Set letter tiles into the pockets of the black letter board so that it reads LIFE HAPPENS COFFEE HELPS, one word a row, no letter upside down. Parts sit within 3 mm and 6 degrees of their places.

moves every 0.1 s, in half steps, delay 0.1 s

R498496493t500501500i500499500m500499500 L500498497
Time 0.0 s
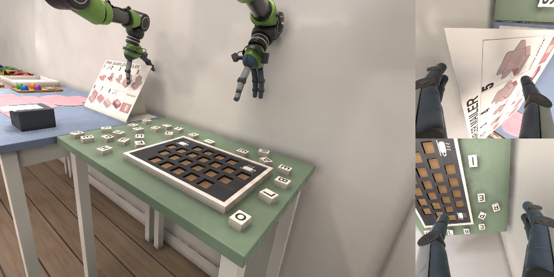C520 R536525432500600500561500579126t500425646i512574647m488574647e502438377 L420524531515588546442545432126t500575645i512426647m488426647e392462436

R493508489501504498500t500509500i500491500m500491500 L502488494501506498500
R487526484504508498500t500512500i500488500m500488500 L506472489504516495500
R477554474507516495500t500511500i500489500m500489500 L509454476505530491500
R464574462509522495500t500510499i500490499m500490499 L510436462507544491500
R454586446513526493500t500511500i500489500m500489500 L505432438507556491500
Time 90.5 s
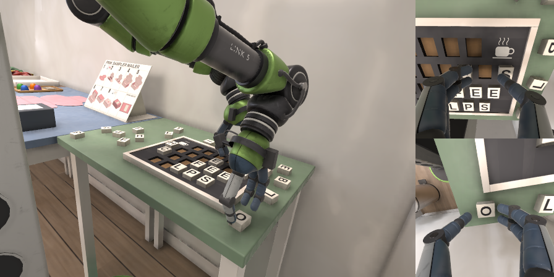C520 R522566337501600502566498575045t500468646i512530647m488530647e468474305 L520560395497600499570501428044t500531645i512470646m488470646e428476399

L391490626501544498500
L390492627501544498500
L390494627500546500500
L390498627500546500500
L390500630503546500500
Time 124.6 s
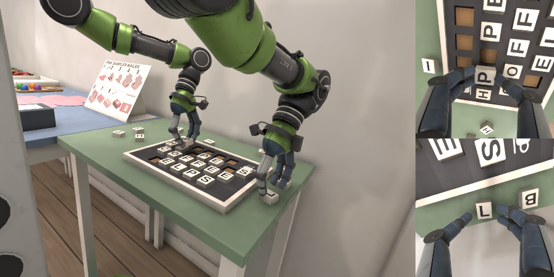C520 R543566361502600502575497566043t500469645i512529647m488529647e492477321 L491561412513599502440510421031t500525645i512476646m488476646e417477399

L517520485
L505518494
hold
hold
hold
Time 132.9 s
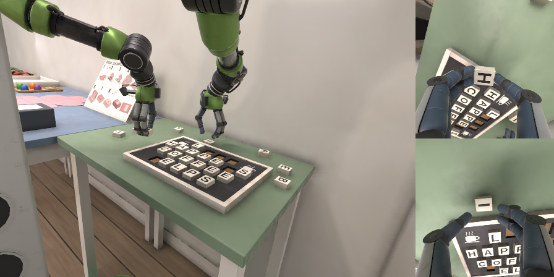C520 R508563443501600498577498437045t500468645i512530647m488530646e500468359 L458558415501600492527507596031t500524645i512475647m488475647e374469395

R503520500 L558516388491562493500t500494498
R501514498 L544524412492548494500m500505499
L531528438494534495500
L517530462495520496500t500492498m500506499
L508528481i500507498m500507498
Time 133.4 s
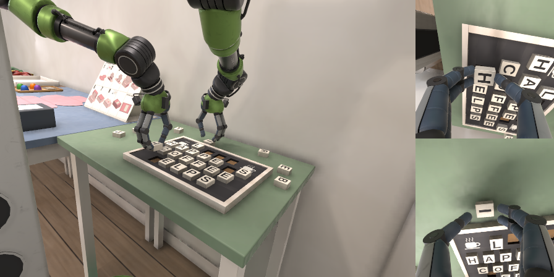C520 R508566444501600499577498437045t500468645i512530647m488530646e500467361 L468562397501599487559510580031t500524645i512475646m488475647e379471404

L503520490
R500500497 Lt500491498
hold
hold
hold
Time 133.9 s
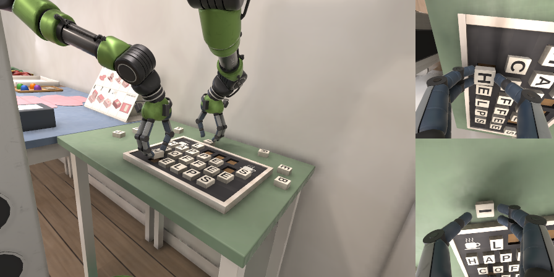C520 R508566443501600499577498437045t500468645i512530647m488530646e501467361 L469565395502599486562510578031t500524645i512475646m488475646e380472404

R500506497 L498506499498498496500
R500514497502502501500 L497512500498498493500t500493498i500506499m500506499
R501518498 L498514503499498494500
R501520498 L499512502505498497500
R501516498 L500512497516498502500
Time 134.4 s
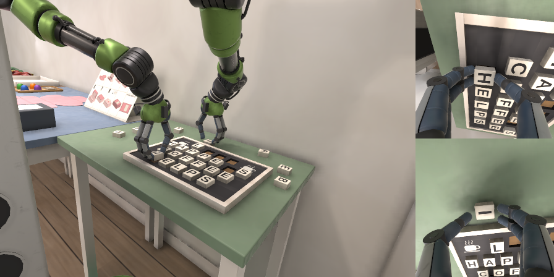C520 R508569443501600499577499436045t500468645i512530647m488530646e501465363 L468567396504599486561509579031t500524645i512475646m488475647e379472403

R500512497 L502510491525500504500
R501506498 L502508491522500505500t500494498m500506498
hold
hold
Lt500492498i500507498m500507498
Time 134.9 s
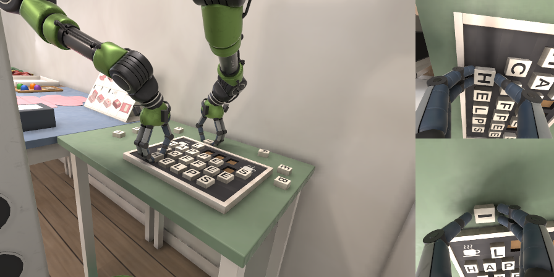C520 R508571443501600499577499436045t500468645i512530647m488530646e502464365 L469568395502600497561501579031t500524645i512475646m488475646e384473407

Lt500490497i500508498m500508498
hold
Rt500504500i500496500m500496500 Lt500492498i500506499m500506499
R500500497t500505500i500495500 L500502497t500498500i500502500m500502500
R498502496t500505500i500495500m500495500 L500500497t500501500i500499500m500499500
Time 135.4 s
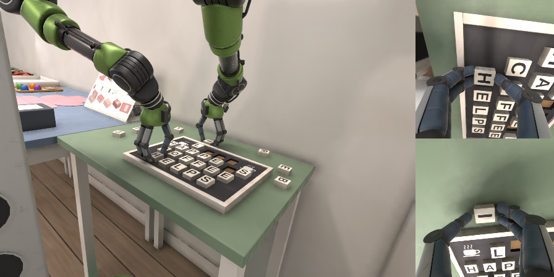C520 R508571443501600499577499436039t500471645i512528647m488528646e502464365 L469568395502600497561501579031t500524645i512475646m488475647e384473407

Rt500504500i500496500m500496500 L500498497t500503500i500498500m500498500
Rt500506498i500495499m500495499 L498494499t500504500i500496500m500497500
R500498497t500514495i500489497m500490497 L498478499t500504500i500496500m500496500
R500496497t500519493i500486495m500486496 L497464500500498500500t500504500
R500488497t500516495i500487496m500487496 L486460512500486500500
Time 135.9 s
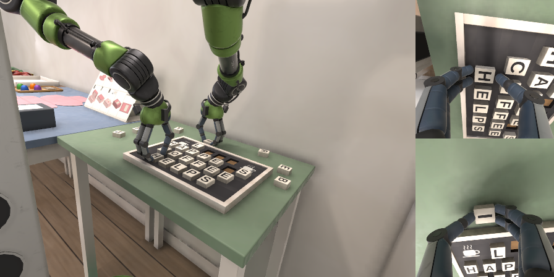C520 R508571443501600499577499436031t500476644i512524646m488524646e502464365 L469565395502600497561501580041t500529645i512471646m488471647e383473407

R500476497t500514496 L473468527500470500500t500502500i500499500
R498458499 L456476547499448502500
R500444497501496498500m500488497 L441482563500432503500
R498444486501484498500 L431484575500418503500
R499452476503466500500t500513496i500488497 L422488583500410503500
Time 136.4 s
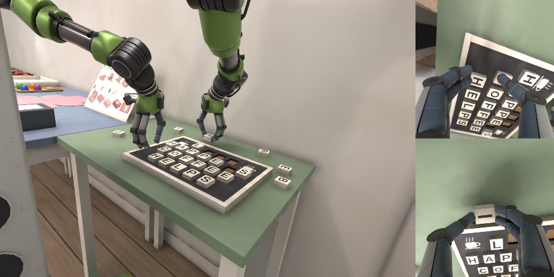C520 R508565443501600500578499437031t500476644i512524646m488524646e500467360 L462561403502600497536502593044t500531645i512470646m488470647e378471406

R500466462504442501500m500489497 L419490587500406503500
R500478452506422499500 L418492588500404503500
R499488443507408501500t500512497i500489497 L419496587500404503500
R498492438508400499500 L419498587502406504500
R498494435508396499500 L422502583502408504500
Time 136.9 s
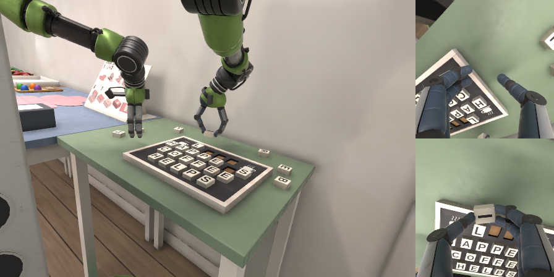C520 R508559434501600505599500484031t500476644i512524646m488524646e500470353 L445559423503600497467503594044t500531645i512470646m488470647e372468388

R496498433508394496500m500490497 L423504582502412504500
R496502433508392493500t500511497 L423508582500412503500
R497504436509394492500i500490497m500491498 L424510583500412503500
R496506441508402493500 L429512577500418503500
R496508446506414492500t500510497 L436516569502426504500
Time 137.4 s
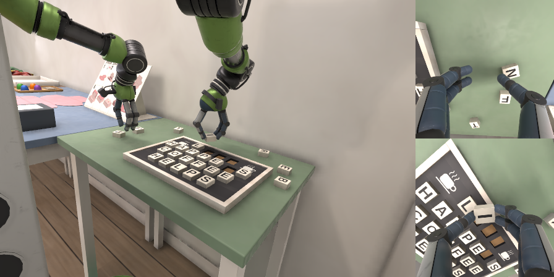C520 R507559422499599512585494553031t500476645i512524646m488524646e498472348 L430561439503600498419503559044t500531645i512470646m488470647e387471373

R498514458505432494500 L448518556502440504500
R498522468504450495500i500491498 L461520543502454501500
R498526480502470497500 L475522526502472501500
R499526489500484497500 L487524513
R499520494 L495518503
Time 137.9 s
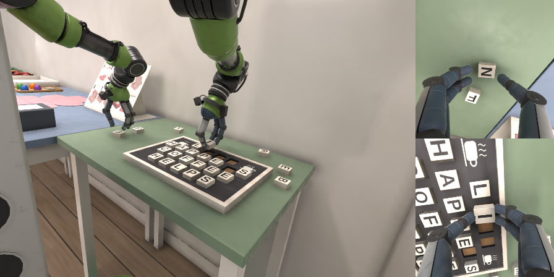C520 R507563416498599514563490577031t500476645i512524646m488524646e496473346 L423565447502600499406502533044t500531645i512470646m488470647e397473375

hold
hold
hold
Rt500509498m500492498
hold
R500500497503500500500 L498500499
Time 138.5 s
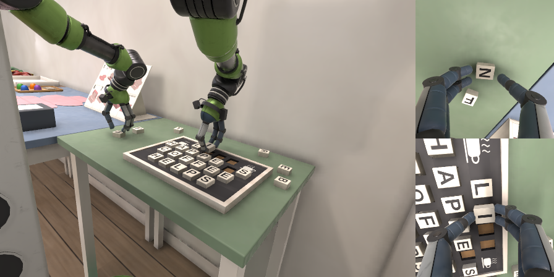C520 R507565416498599514562490578031t500476645i512524646m488524646e497473346 L423566447502600500405502532044t500531645i512470646m488470647e397474375

R500504497504500501500i500492498 L498506499
R501508496506502502500t500509498 L498514499
R501510496503502500500 L498520499
R502510494496502499500 L498520499
R500512500485500496500t500508498i500493498m500493498 L500516497
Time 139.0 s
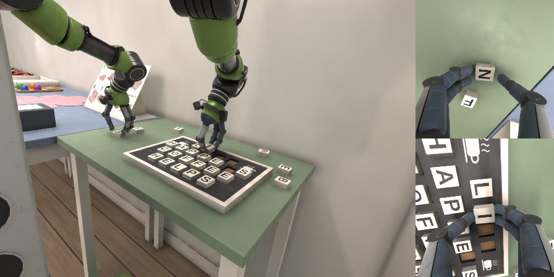C520 R507566416498599516562489577031t500475645i512524646m488524646e497473346 L423569448502600500405502532044t500531645i512470646m488470647e398474376

R498512506478500495500 L500512497
R498508506481500495500t500507498m500494498
R498506503487500497500 L498504499
hold
Rt500509498i500492498m500492498
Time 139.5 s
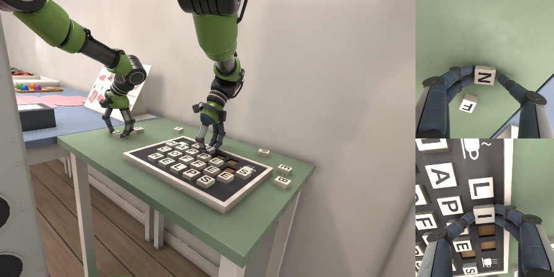C520 R507568416500600504562496578032t500475645i512524646m488524646e498470355 L423571447502600500405502532044t500531645i512470646m488470647e398474377

Rt500511497i500491497m500491498
hold
Rt500509498i500493498m500493498 Lt500497500i500504500m500504500
R500500497t500503500i500498500m500498500 Lt500496500m500505500
Rt500499500i500501500m500501500 L500502500i500504500m500505500
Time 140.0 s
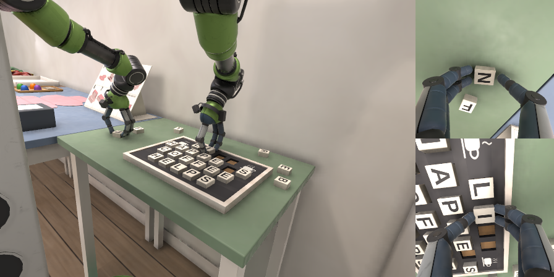C520 R507568416500600503562497578031t500475645i512524646m488524646e498469355 L423571447502600500405502532041t500530645i512472646m488471647e398474377

R500498497t500498500i500502500m500502500 Lt500496500i500504500m500504500
R498494496t500496500i500503500m500503500 L500500497t500498500i500502500
R498478496t500496500i500504500m500504500 L500498497t500490497i500508498m500508497
R500462497501502498500i500504500m500503500 L500496497t500482494i500514496m500515495
R512460494500510500500t500497500 L500488497t500481493i500515495m500515495
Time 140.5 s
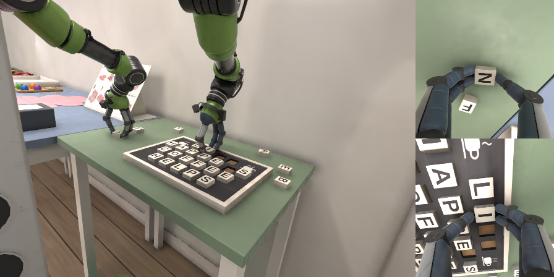C520 R507566416500600504562497578040t500471645i512528647m488528646e498471353 L423571447502600500405502532031t500525644i512476646m488477646e398474377

R529470489500522500500m500502500 L500476497t500482494i500514496m500514496
R548478484499536502500 L500458497t500484495i500513496
R563484481499548502500t500499501 L502446497500498500500t500485496m500513497
R575486475499556502500 L520446485500492500500t500486496i500512497
R581488472499562502500 L545454472498484499500m500512497
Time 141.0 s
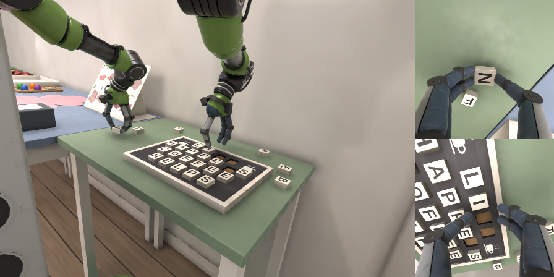C520 R513561415501600503574497567044t500469645i512530647m488530646e499472349 L423566447502600500405502532030t500524644i512476646m488477646e397474375

R583490472499566502500 L578466452500472497500t500486496i500511497
R585490473499568502500 L606474436498462496500t500487496m500511497
R587492474499568502500 L627480422498454496500t500488496i500510497
R588496472499566502500 L639484414498450493500t500488497m500510497
R588500472500566500500 L643486409500448487500t500489497
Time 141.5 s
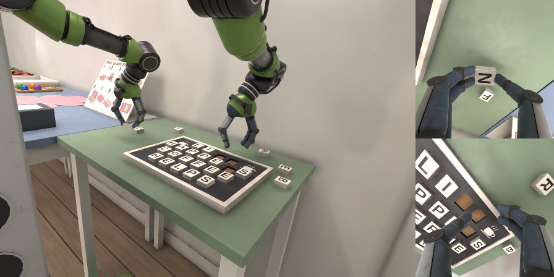C520 R532559409500600502597499525045t500468646i512530647m488530646e505472344 L441559437504600501401504510030t500524644i512476646m488477646e393475384

R586502471498566499500 L645488406500446480500i500509498
R586502471498568499500 L645490406497446478500
R586504471498568499500 L647492404493446479500
R586506471498566499500 L648496405489446489500m500509497
R585508473500566500500 L650502407487446497500
